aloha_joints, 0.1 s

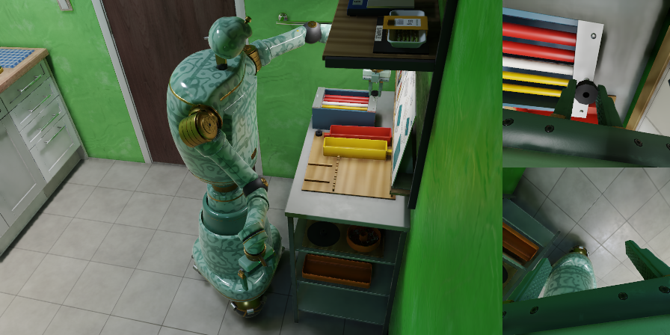R joints 37 -11 67 109 93 139 82, 322 -472 -3, 0 0 -100, -50 -86 0, 110. L joints 107 53 -115 63 131 -93 124, 562 467 164, 1 0 -100, 100 -2 1, 29. Torso joints 323. Base. Camera 712 -1288 1255, -31 69 -65, 94 33 -10
[1.875, 0.923, -2.001, 1.096, 2.284, -1.619, 2.160, 0.26, 0.647, -0.199, 1.161, 1.905, 1.631, 2.431, 1.436, 1.00, 0.323, 0.000, 0.000, 0.000]

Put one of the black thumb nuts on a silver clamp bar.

[1.868, 0.920, -2.000, 1.090, 2.281, -1.614, 2.154, 0.21, 0.647, -0.199, 1.161, 1.905, 1.631, 2.431, 1.436, 1.00, 0.323, 0.000, 0.000, 0.000]
